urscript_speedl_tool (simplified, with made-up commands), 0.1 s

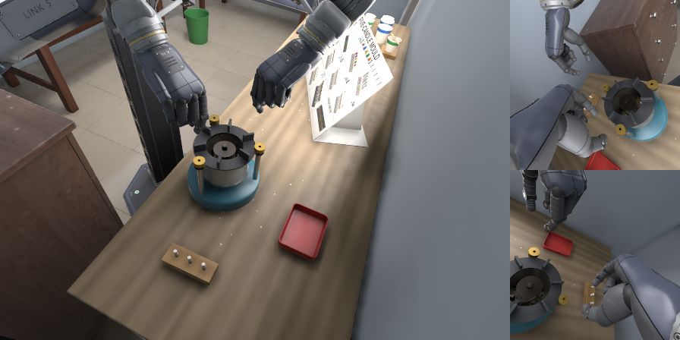R -91 358 402, 0 100 1, 75 0 -66, 20, tips 15 22 125, 15 71 125, 6 43 74, -10 40 66, -21 39 60. L 69 357 472, 0 100 1, 88 0 48, 21, tips 15 -22 125, 15 -72 125, 6 -44 74, -10 -40 66, -21 -39 60. Base. Camera 649, 8 77 63, 100 -10 0

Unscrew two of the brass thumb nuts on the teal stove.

right: speedl(in_tool([0.035, 0.000, 0.123, 0.00, 0.00, 0.00]), a=5)
right: rq_move(199)
right: set_thumb([0.000, 0.000, 0.000])
right: set_index([0.000, 0.000, 0.000])
right: set_middle([0.000, 0.000, 0.000])
right: set_ring([0.000, 0.000, 0.000])
right: set_little([0.000, 0.000, 0.000])
left: speedl(in_tool([0.003, -0.032, 0.110, 0.00, 0.00, 0.00]), a=5)
left: rq_move(200)
left: set_thumb([0.000, 0.000, 0.000])
left: set_index([0.000, 0.000, 0.000])
left: set_middle([0.000, 0.000, 0.000])
left: set_ring([0.000, 0.000, 0.000])
left: set_little([0.000, 0.000, 0.000])
set_base([0.000, 0.000, 0.00])
